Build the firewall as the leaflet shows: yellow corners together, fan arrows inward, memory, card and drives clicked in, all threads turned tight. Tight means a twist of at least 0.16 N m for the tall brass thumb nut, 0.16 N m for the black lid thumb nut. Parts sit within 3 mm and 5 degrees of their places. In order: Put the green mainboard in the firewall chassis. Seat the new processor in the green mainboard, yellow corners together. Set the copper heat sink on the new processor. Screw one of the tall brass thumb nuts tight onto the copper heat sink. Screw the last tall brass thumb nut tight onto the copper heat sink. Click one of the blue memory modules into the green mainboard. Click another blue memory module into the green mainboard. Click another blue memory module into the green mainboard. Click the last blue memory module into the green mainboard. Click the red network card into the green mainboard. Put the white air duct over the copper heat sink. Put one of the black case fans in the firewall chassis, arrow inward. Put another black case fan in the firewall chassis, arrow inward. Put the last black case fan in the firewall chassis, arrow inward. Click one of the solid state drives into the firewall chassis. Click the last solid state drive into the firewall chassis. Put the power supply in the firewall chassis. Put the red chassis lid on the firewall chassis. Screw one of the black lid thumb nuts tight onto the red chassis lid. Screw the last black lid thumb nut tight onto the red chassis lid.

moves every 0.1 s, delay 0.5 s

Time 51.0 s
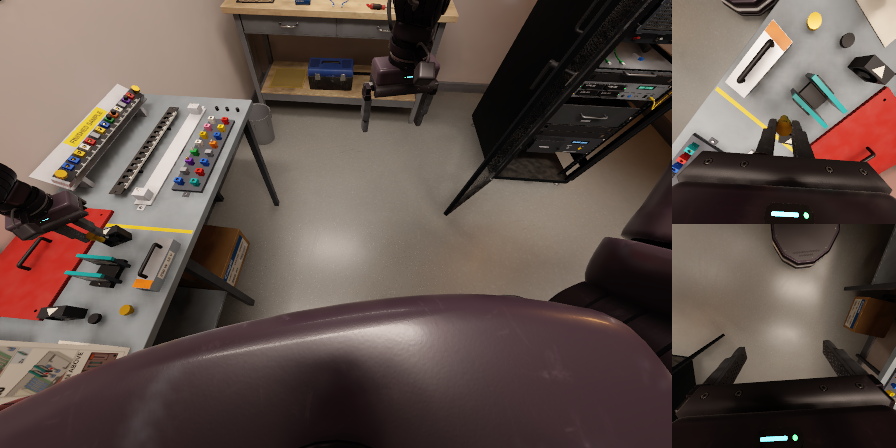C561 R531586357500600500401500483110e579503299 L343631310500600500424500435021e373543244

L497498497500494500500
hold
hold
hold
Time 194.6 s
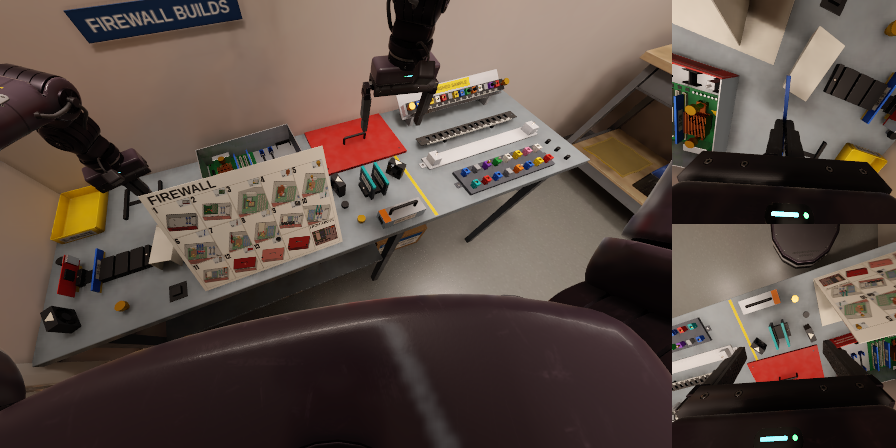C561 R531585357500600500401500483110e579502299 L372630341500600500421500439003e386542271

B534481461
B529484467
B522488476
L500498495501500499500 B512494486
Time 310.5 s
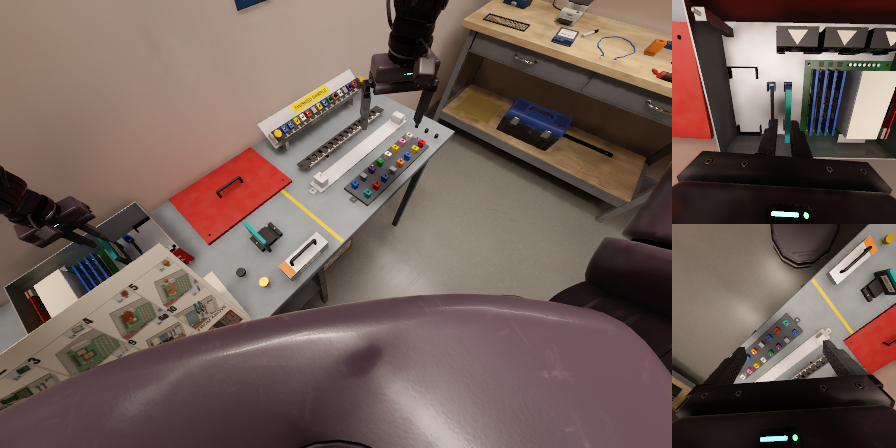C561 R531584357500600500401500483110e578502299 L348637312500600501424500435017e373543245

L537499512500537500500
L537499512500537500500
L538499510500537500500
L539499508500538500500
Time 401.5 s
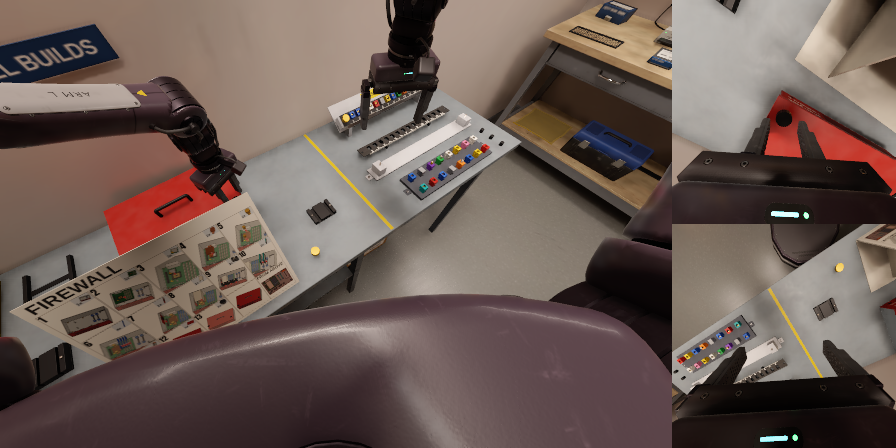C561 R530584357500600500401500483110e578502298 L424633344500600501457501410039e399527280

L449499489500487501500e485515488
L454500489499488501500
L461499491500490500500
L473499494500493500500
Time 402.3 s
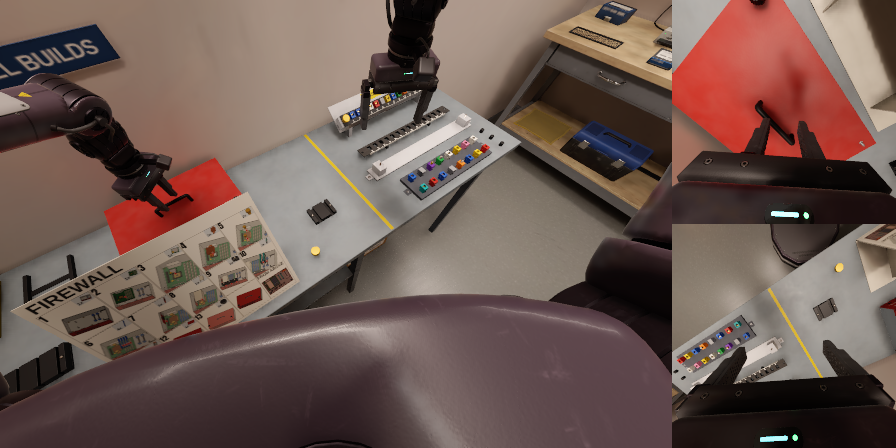C561 R531584357500600500401500483110e578502298 L382631336500600500493500400039e385532266

hold
hold
hold
L502499499
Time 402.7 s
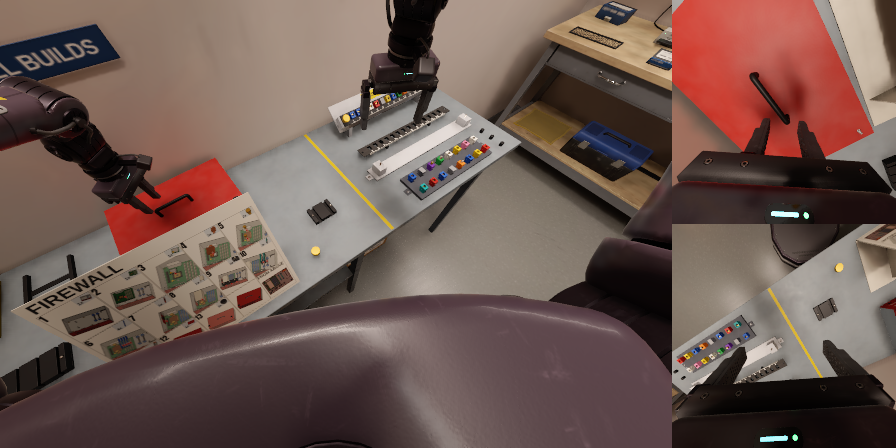C561 R531584357500600500401500483110e578502298 L376631335500600500498500400039e384533265

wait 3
B499503504
B498510515
B495520530
B492530545
L494501496 B490539557
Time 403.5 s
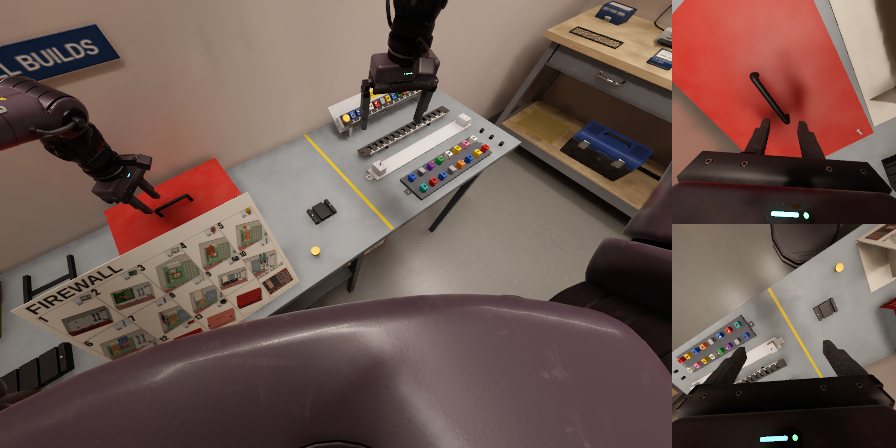C561 R531584357500600500401500483110e578502298 L376631335500600500498500400039e384533265

B488545565
B487547569
B487546568
B488543565
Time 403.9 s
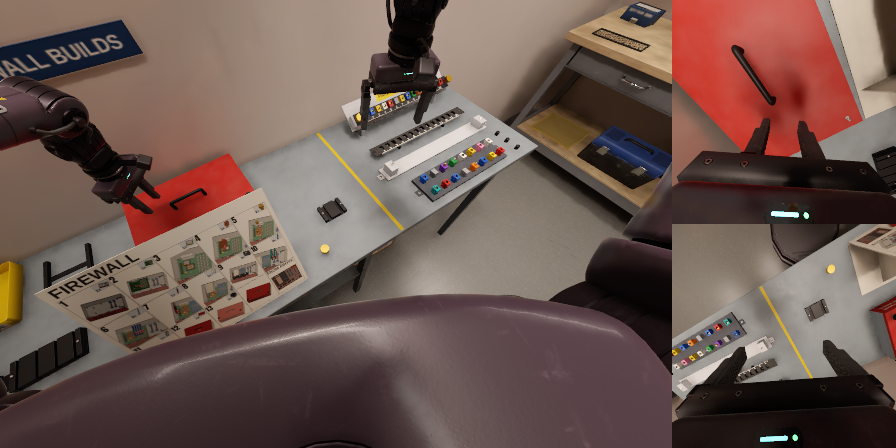C561 R530585356499600500401499483110e575502297 L375631334499600500498500400039e381532264

B489538557
B491531547
B494522533
B498511518
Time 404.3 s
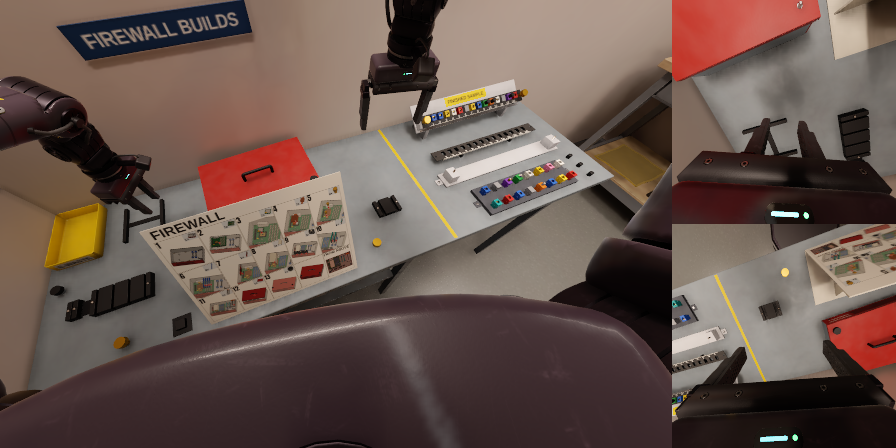C561 R531584356501600500401501483110e580502298 L376632335500600500499500400039e385532265

hold
hold
hold
hold
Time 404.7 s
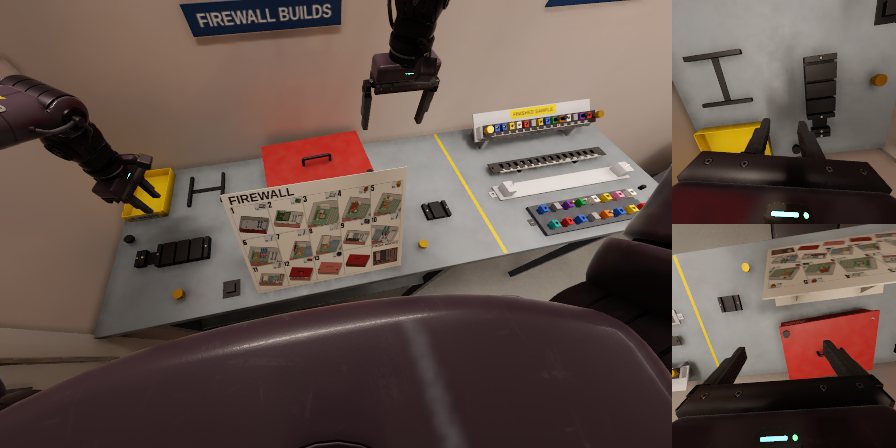C561 R532584357501600500401501483110e580502299 L377631335500600500498500400039e386532266

hold
hold
hold
hold
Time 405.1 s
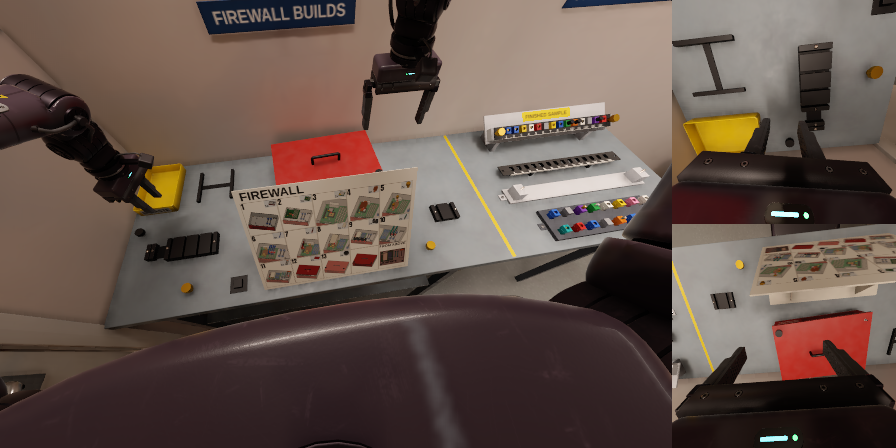C561 R531585357500600500401500483110e577502298 L376631335499600500498500400039e383532265

hold
hold
L490499496499497504500
L476499493498494509500
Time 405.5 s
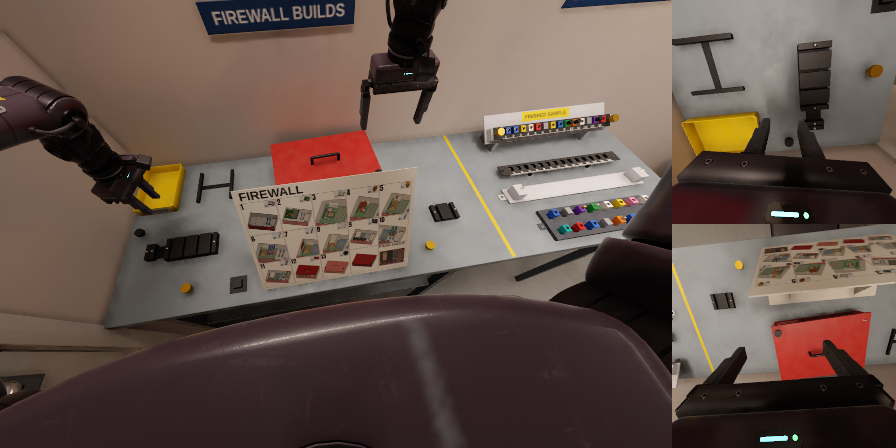C561 R531584357500600500401500483110e579502298 L376631335500600500498500400039e384533266

L463498491498492515500
L454498490498490519500e504507508
L453499490498489520500
L457504490499490519500
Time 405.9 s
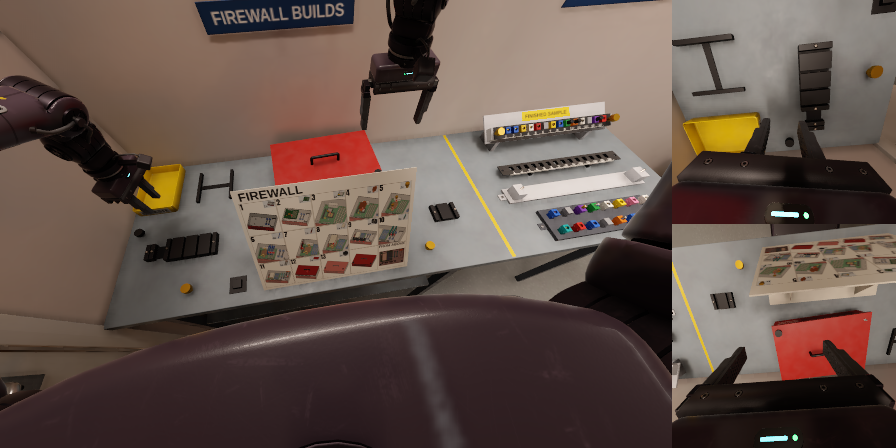C561 R531584357500600500401500483110e578502298 L374631335497600499500499400039e384532265

L470513493500494514500
L483523496500496508500
L494531497e506527513
L500535498e505529510
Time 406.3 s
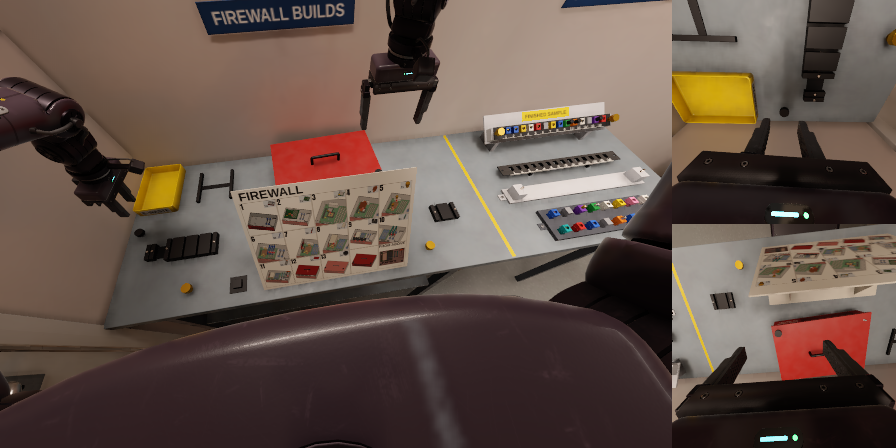C561 R531584357500600500401500483110e578502298 L355631331473596494515498401039e385534268

L501534498
L501528499
L502519499
L502511499
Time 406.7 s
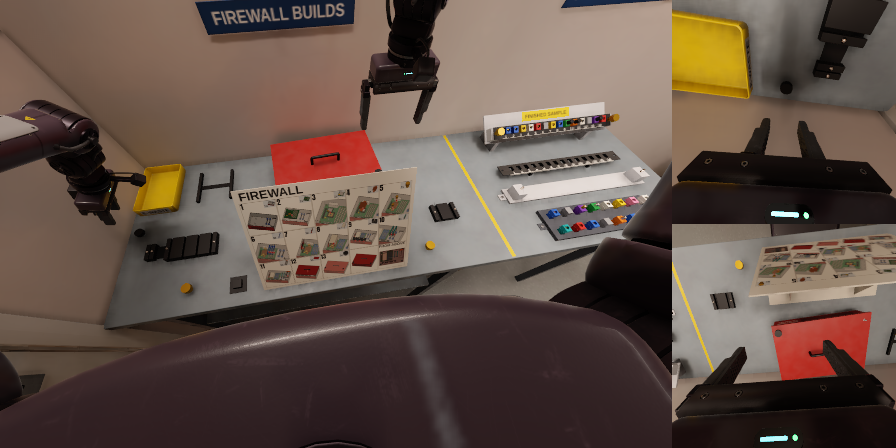C561 R531584357500600500401500483110e578502298 L346641330461591491522500403039e387541271

L502504499
hold
hold
hold
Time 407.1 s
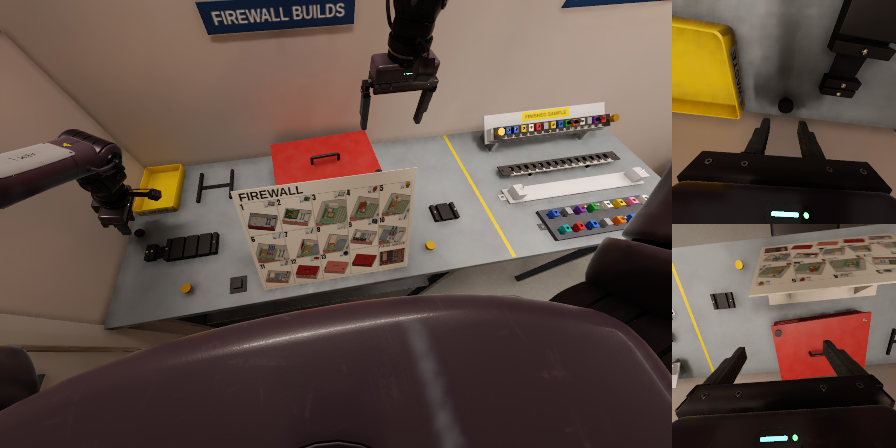C561 R531584357500600500401500483110e578502298 L346654329461591491522500403039e389550274

hold
L502507498
L502515498500500501500
L502517498
L501514498500500500474
L501508499
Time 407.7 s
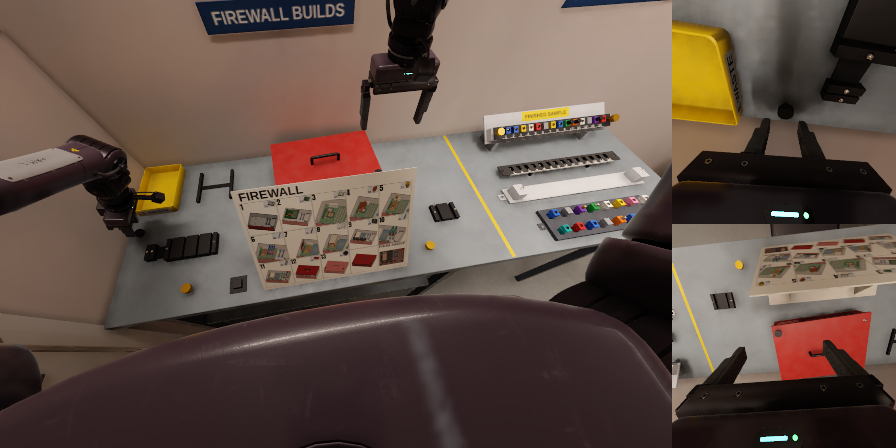C561 R531584357500600500401500483110e578502298 L346655329461591491522500402039e389551274

hold
L501498498
hold
hold
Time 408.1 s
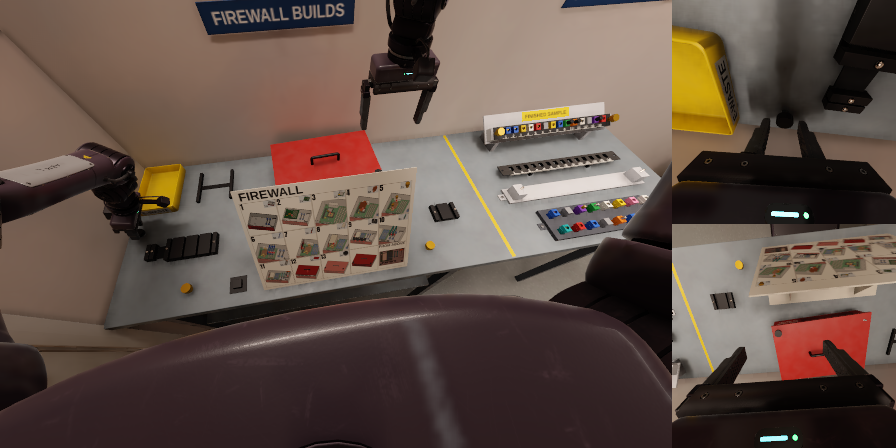C561 R531584357500600500401500483110e578502298 L346662329460591491522500403039e391555276

L501497499
L501489499
L502479499
L502467498
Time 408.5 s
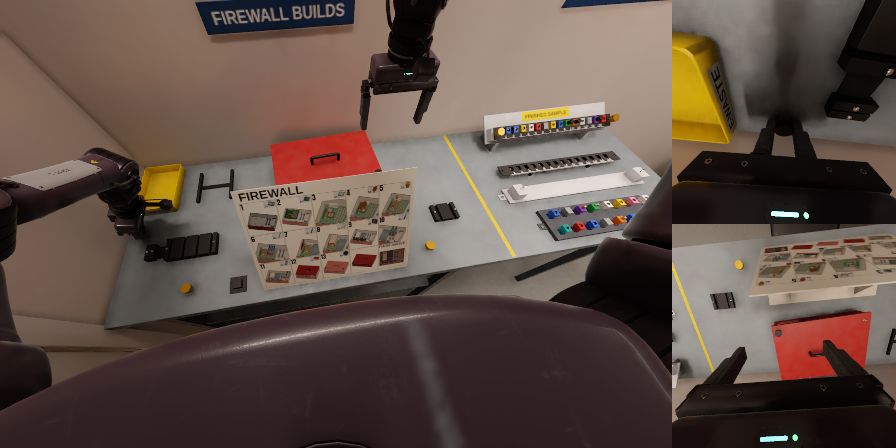C561 R531584357500600500401500483110e578502298 L346663329460591491522500402024e391556276

R501499498 L502458498
L501454498
L501455498
L503456499500499500500
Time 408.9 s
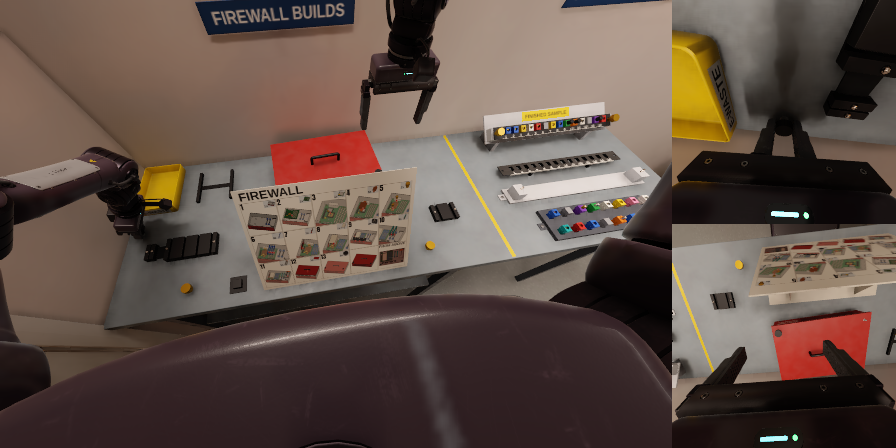C561 R531584357500600500401500483110e578502298 L346660329460591491522500402023e390553275

L507460500501496500500
L518470502505488498500
L530482505509480496500
L540491508511472494500
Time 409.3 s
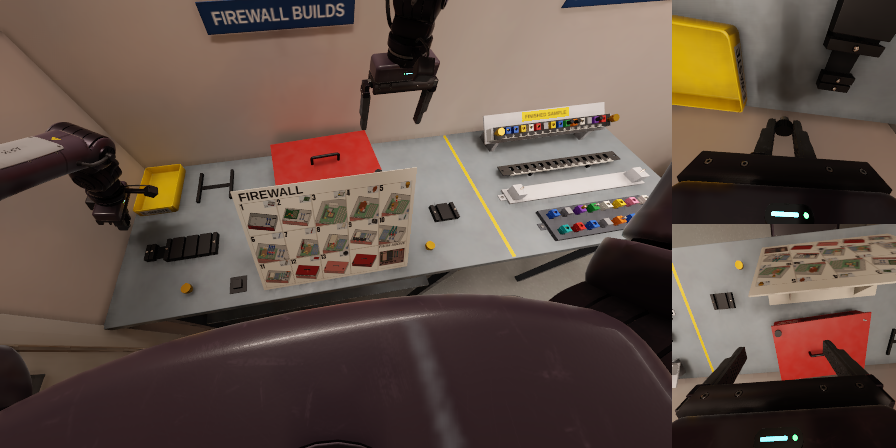C561 R530584357500600500401500483110e578502298 L346643329460591491522500402023e386542270

L546498509512467493500
L549501509512465493500
L549500509511464493500e507497508
L550499509510463492500e509494510
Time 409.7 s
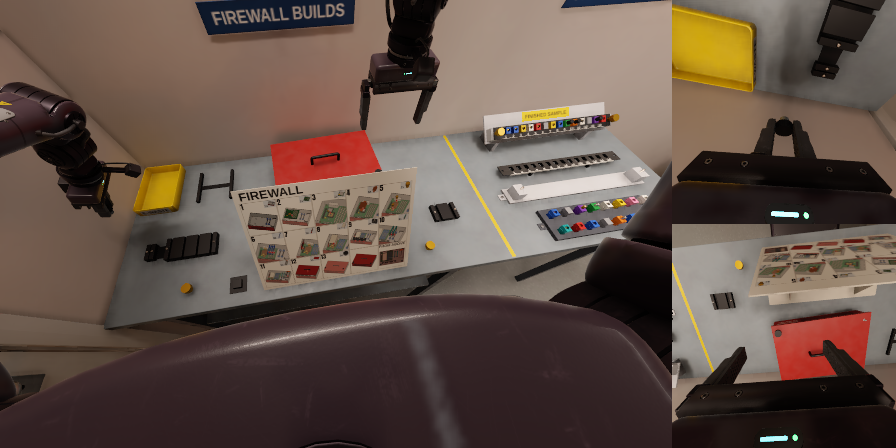C561 R530584357500600500401500483110e578502298 L350629330462592492530504405023e385536268

L550499510509463492500e509497511
L549500509507463492500e508503511
L548500509505463491500e508503510
L549500509504463490500e509503511
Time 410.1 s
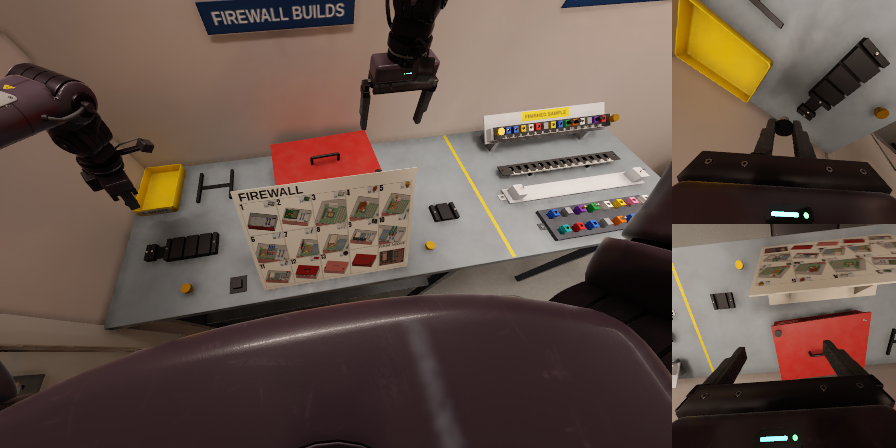C561 R530584357500600500401500483110e578502298 L371627334477597494576514436023e386536269

L549499510503463491500e509504511
L549499509501463491500e510504512
L549499509500463490500e509505511
L548499509499463490500
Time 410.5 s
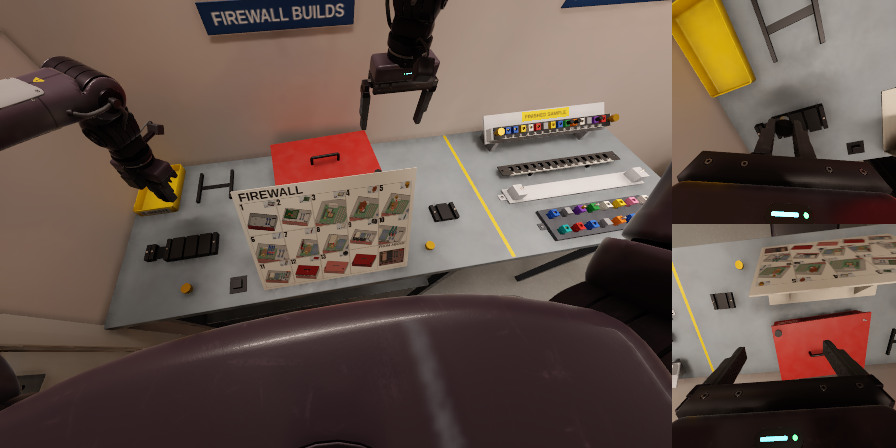C561 R530584357500600500401500483110e578502298 L392628339491600497599508488023e388536272

L548499509497463490500
L548499509495463490500
L548499510494463489500
L548499509493464489500
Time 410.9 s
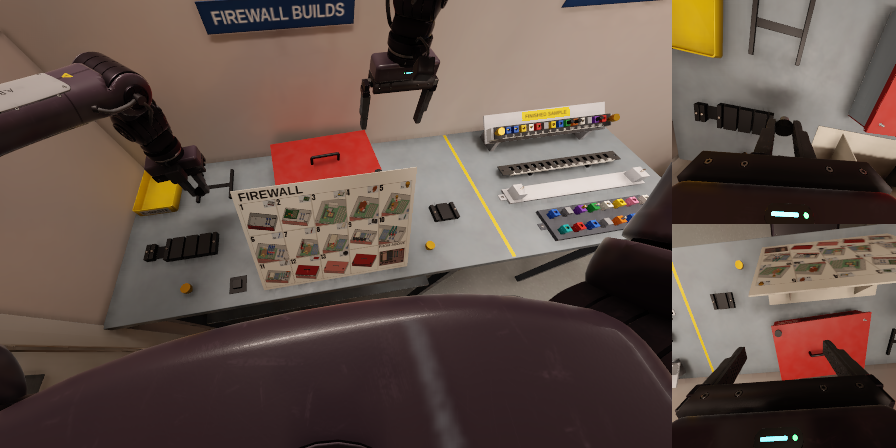C561 R530584357500600500401500483110e578502298 L411627343505600499593496536023e390536275

L547499509492464489500
L545501508491466489500
L540505507491471490500
L528513505494480493500
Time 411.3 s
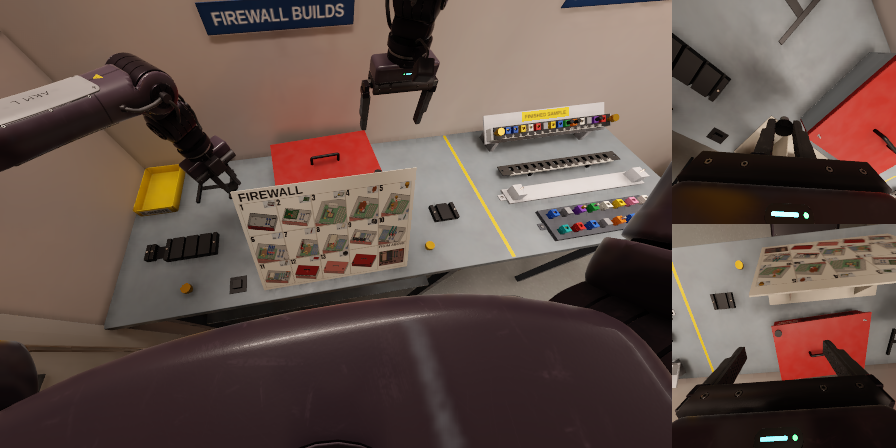C561 R530584357500600500401500483110e578502298 L435628349522598502552487584023e394544280

L515518502497489496500
L506517500499495498500e506508505
L501512499
L499505498
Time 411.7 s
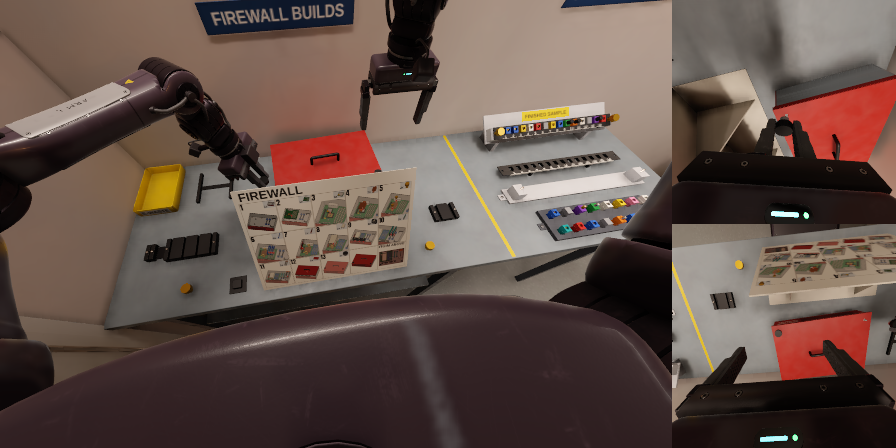C561 R530584357500600500401500483110e578502298 L455628353536593505501495600023e399552284

hold
hold
hold
hold
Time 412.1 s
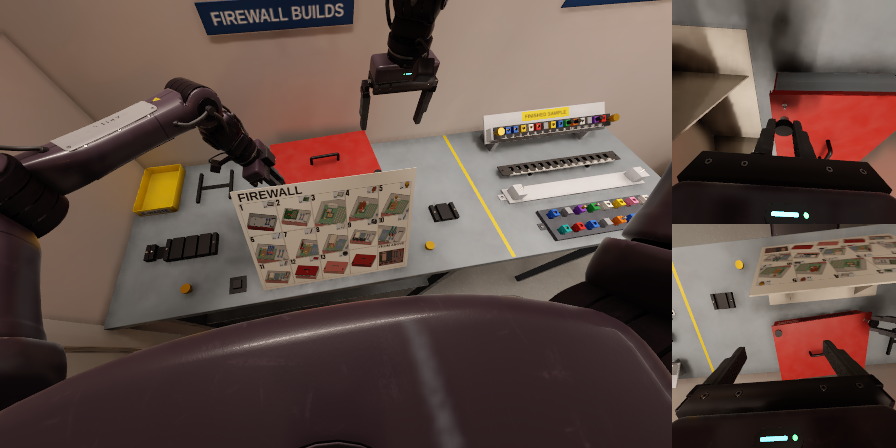C561 R530584357500600500401500483110e578502298 L461635354540591506486500599023e400556284

hold
L499499499
hold
hold
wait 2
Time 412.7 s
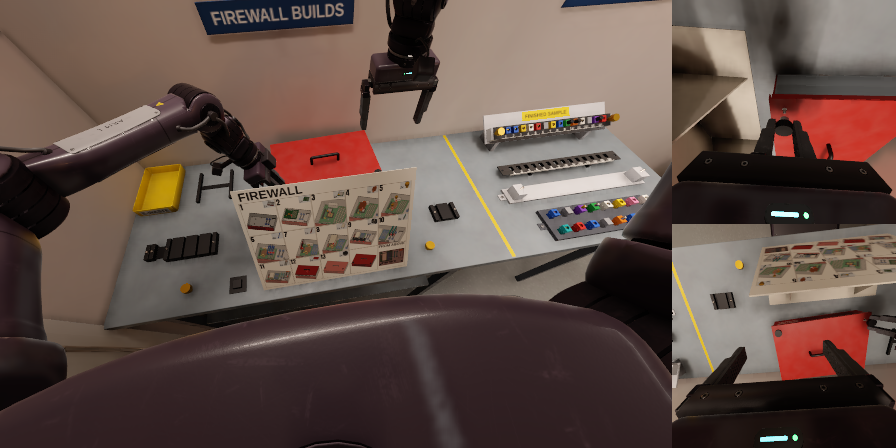C561 R530584357500600500401500483110e578502298 L461636354540591506486500599023e400556284

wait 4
L500502498
L499505498
L499506498
L500506499
L500507499
L500506498
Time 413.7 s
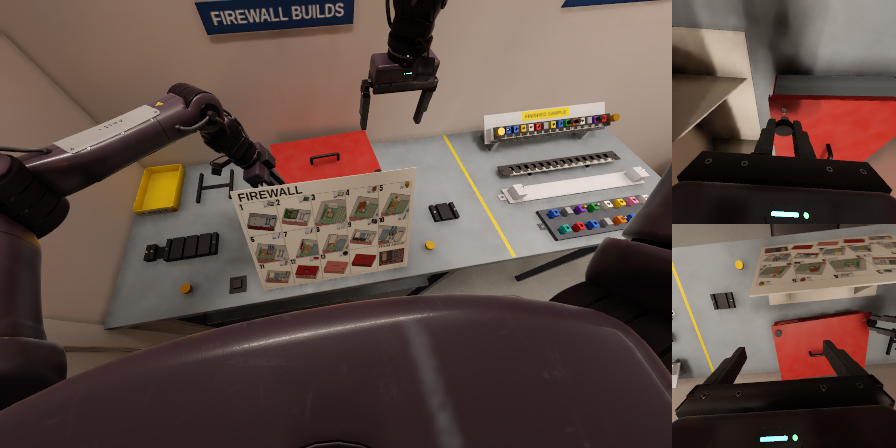C561 R530584357500600500401500483110e578502298 L461636354540591506486500599023e400556284

L500506498
hold
L501501499
L501501499500500500500
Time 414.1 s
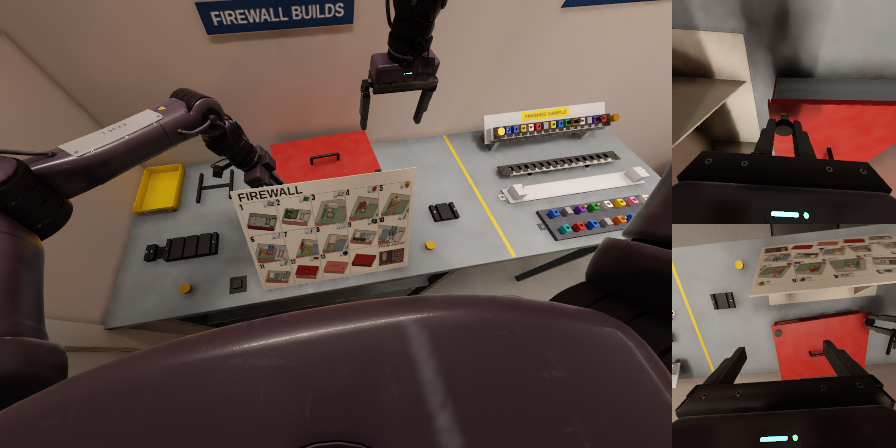C561 R530584357500600500401500483110e578502298 L460639354540591506486500599023e401557284

hold
L501501499500500500510
hold
hold
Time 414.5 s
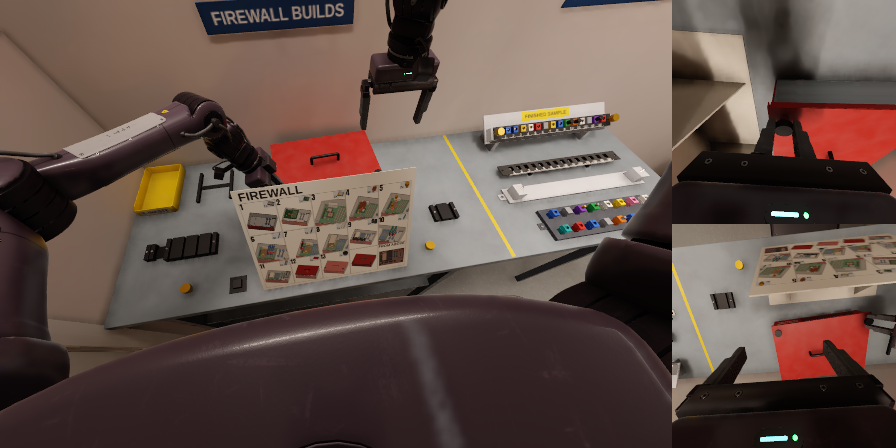C561 R530584357500600500401500483110e578502298 L460640354540591506486500599023e401558285

hold
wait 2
L500499498500500501500
L499498498499500505500
L500498498499500509500
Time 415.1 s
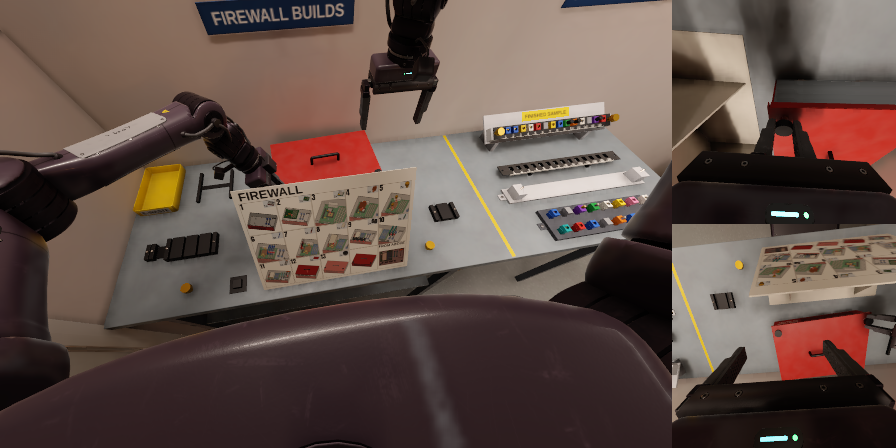C561 R530584357500600500401500483110e578502298 L460640354540591506486500599027e401558285

L501499499498500515500
L500500499497500520500
L500498499497500520500e538482520
L500498498498500517500
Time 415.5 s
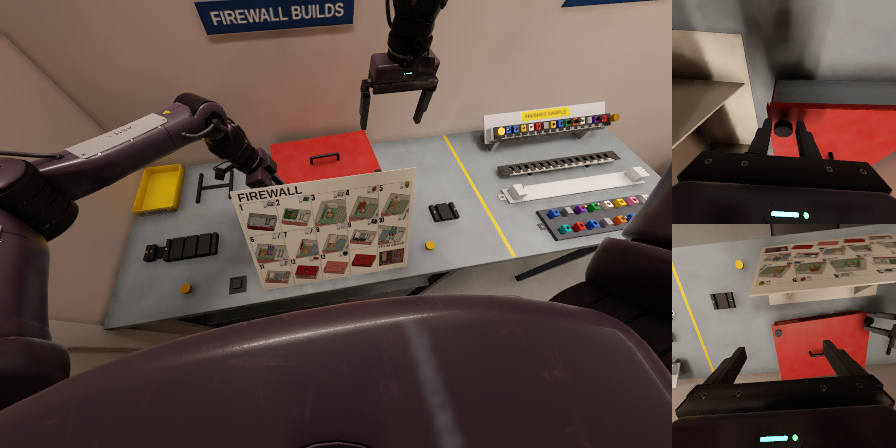C561 R530584357500600500401500483110e578502298 L460641354539592505486500599033e402557285

L499497499499500512500e528487511
L499498498499500507479
L499498499500500503500
L499500498500500501500
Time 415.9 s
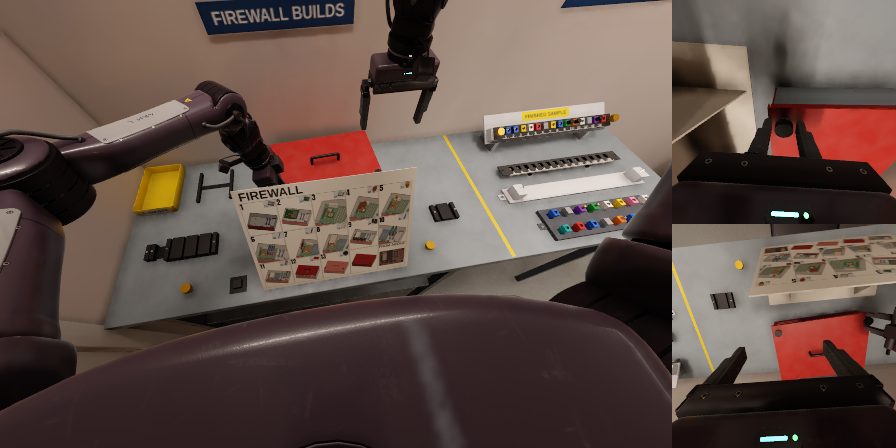C561 R530584357500600500401500483110e578502298 L460641354520598503486500599033e410554291

hold
hold
hold
hold
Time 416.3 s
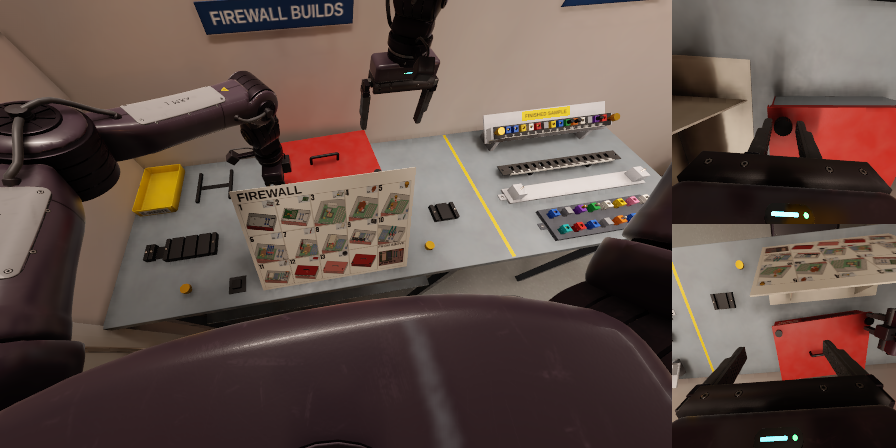C561 R530584357500600500401500483110e577502298 L460640354500600500486500599033e420547295

L500500499e505498501
L500501499e505497502
Le504499502
hold
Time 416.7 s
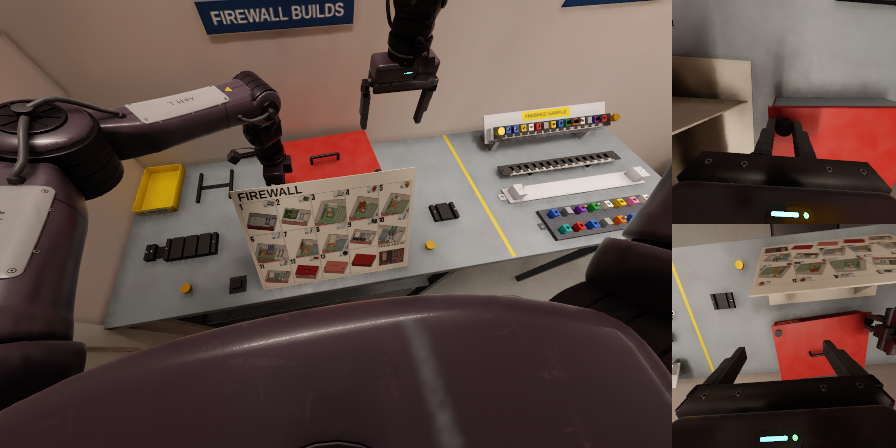C561 R530584357500600500401500483110e577502298 L460640354500600500486500599023e421548296

hold
L500501499500521500500
L500501499500542500500
L500501499500550500500
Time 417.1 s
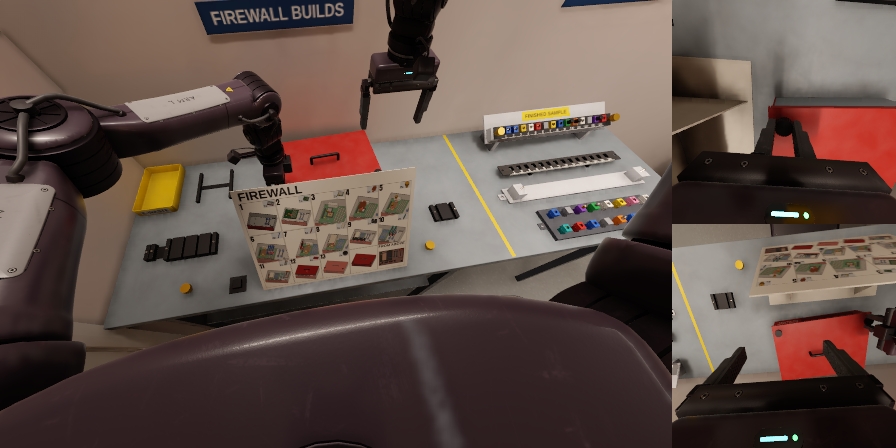C561 R530584357500600500401500483110e577502298 L460640354500600500486500599023e421546296

L500501499500551500500e509489502
L500501499500551500500
L500501499500551500500
L500501500500551500500
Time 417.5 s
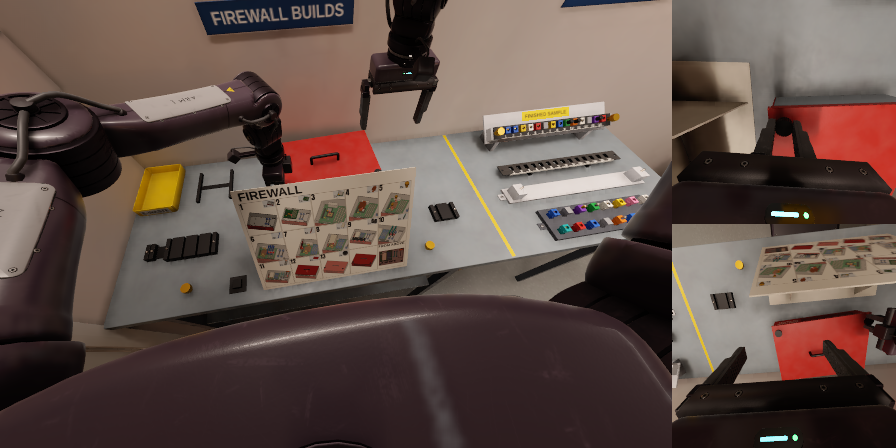C561 R530584357500600500401500483110e577502298 L460640354500600500507500600023e422544296

L500501500500551500500
L500501500500551500500e507497501
L500501500500551500500e504502501
L500501500500551500500e505504502
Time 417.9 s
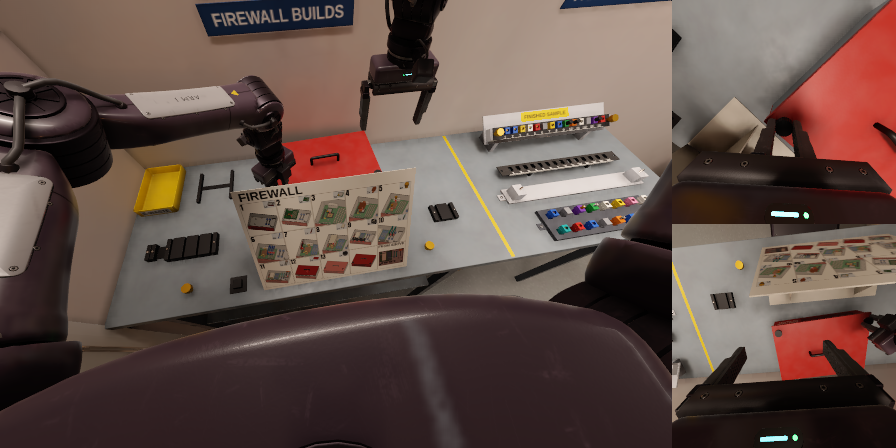C561 R530585357500600500401500483110e577502299 L460641354500600500573500568023e424540296

L501501500500551500500e504505502
L501501500500550500500
L501501500500550500500e506502502
L501501500500551500500e504506502
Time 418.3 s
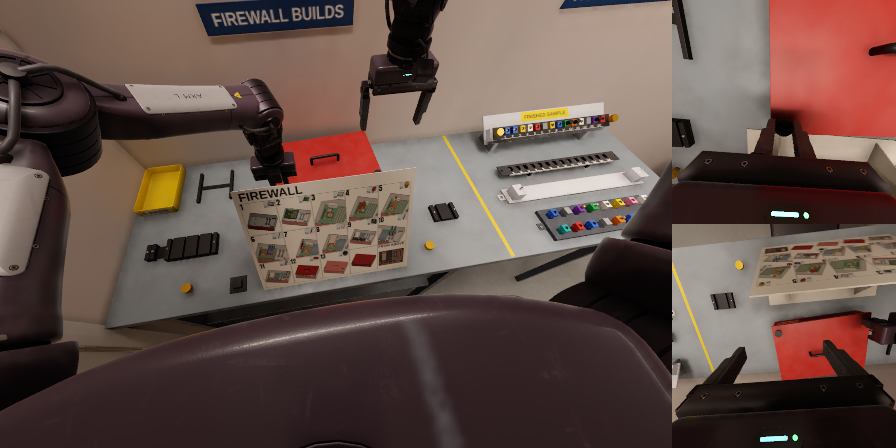C561 R530584357500600500401500483110e577502299 L460640354500600500600500498023e425536296

L501501500500551500500e505504502
L501501499500551500500e505504502
L501501499500551500500e504505502
L501501499500551500500
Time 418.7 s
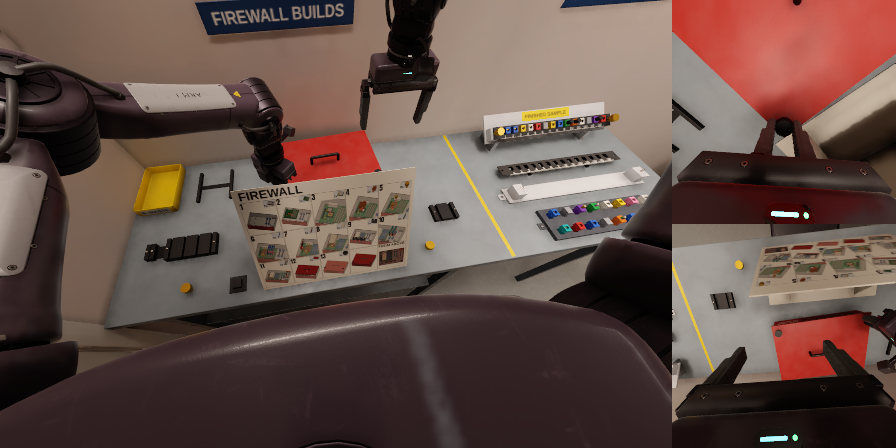C561 R530584357500600500401500483110e577502299 L460640354500600500571500430023e426536296

L501501499500547500500
L501501499500530500500
hold
hold
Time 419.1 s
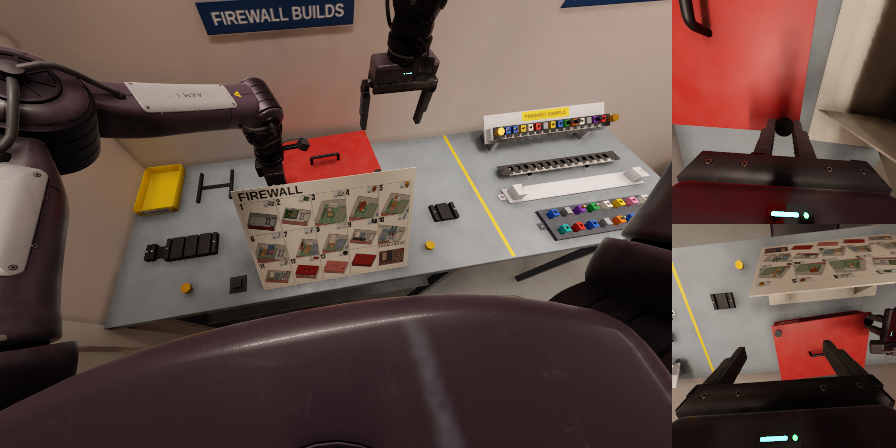C561 R530584357500600500401500483110e577502298 L460640354500600500503500400023e425536296

hold
L501501499500501500510
hold
hold
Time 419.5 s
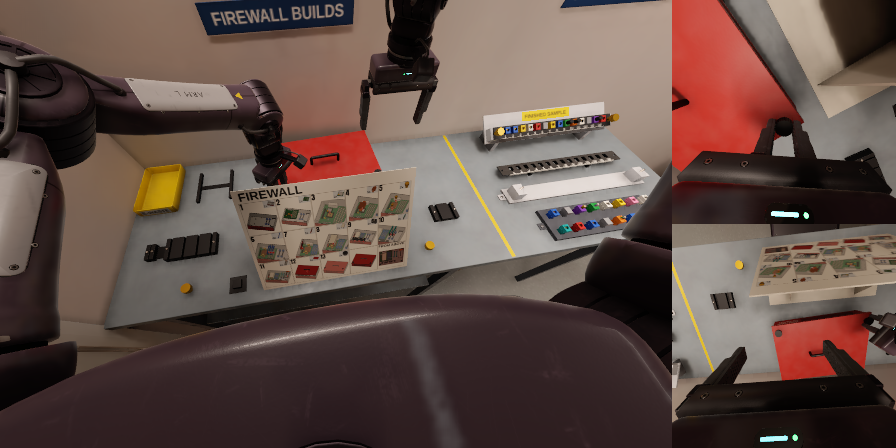C561 R530584357500600500401500483110e577502298 L459640354500600500451500413023e427534296

hold
hold
hold
L500498497500488500500
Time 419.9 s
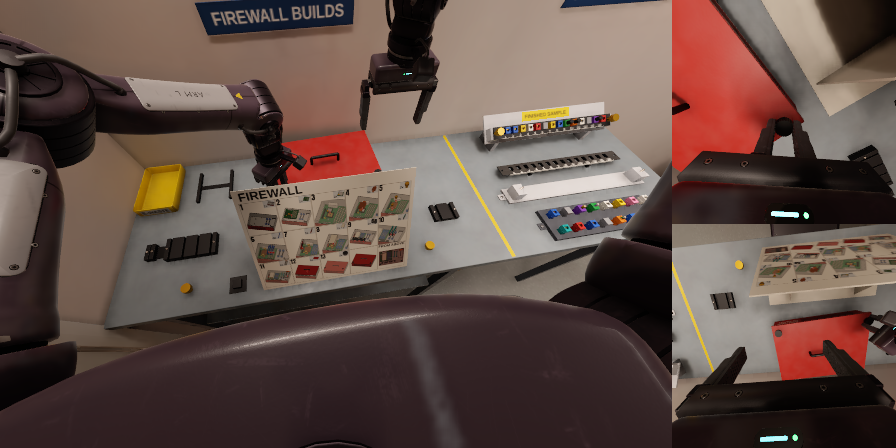C561 R530584357500600500401500483110e577502298 L460640354500600500450500413023e427534296

L500498498500468500500
L499500498500454500500
L499500499500450500500
L499500499500450500500
